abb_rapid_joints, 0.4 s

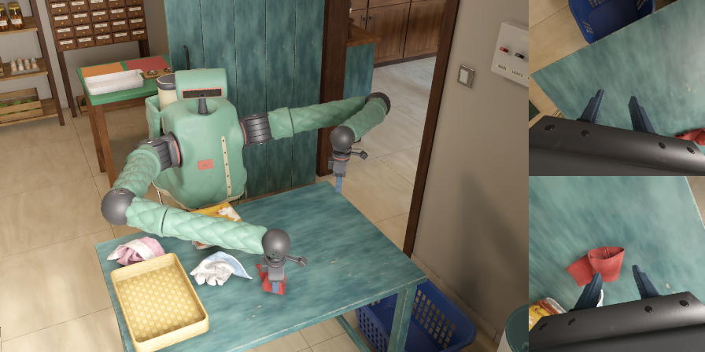R joints 106 31 -107 85 -62 86 -14, 838 -100 65, -22 11 -97, 87 -42 -25, 54. L joints 114 67 -95 125 107 -98 -72, 594 324 161, 0 0 -100, 76 -65 0, 44. Torso joints 448. Base. Camera 1937 -736 1282, -74 40 -54, 48 87 -1
T_ROB_R: MoveAbsJ [106.5,30.9,-106.7,85.2,-61.6,86.3,-14.0], vmax, fine, tool0;
T_ROB_R: g_MoveTo 53.6;
T_ROB_L: MoveAbsJ [113.7,66.8,-95.2,124.9,106.5,-98.0,-71.5], vmax, fine, tool0;
T_ROB_L: g_MoveTo 44.3;
Set_torso [447.5];
Set_base [0.0,0.0,0.0];

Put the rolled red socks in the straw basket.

T_ROB_R: MoveAbsJ [106.6,31.1,-107.8,86.7,-65.3,84.0,-12.8], vmax, fine, tool0;
T_ROB_R: g_MoveTo 57.6;
